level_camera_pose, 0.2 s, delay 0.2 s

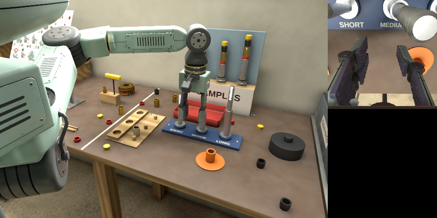R 91 370 661, 0 100 1, 90 1 -43, 42. Base. Camera 1236, 0 47 88, 100 1 0
R523593415500600501590501457042 B500500500

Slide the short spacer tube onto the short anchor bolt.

R499595418499600500590501457042
